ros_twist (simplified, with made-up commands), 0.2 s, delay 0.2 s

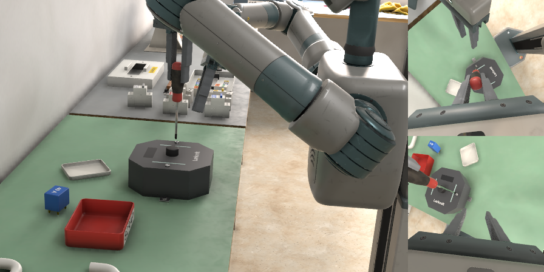R 419 -298 980, 22 34 -91, 18 -93 -31, 58. L 463 -178 1096, 0 0 -100, -90 43 0, 28. Base. Camera 277 1380 1512, 7 -94 -34, -99 -9 5

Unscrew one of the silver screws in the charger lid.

right_twist: {linear: {x: 0.000, y: 0.000, z: 0.000}, angular: {x: 0.00, y: 0.00, z: 0.00}}
right_gripper: {position: 0.058}
left_twist: {linear: {x: -0.004, y: 0.004, z: -0.002}, angular: {x: 0.00, y: 0.01, z: -2.10}}
left_gripper: {position: 0.000}
cmd_vel: {linear: {x: 0.000, y: 0.000}, angular: {z: 0.00}}
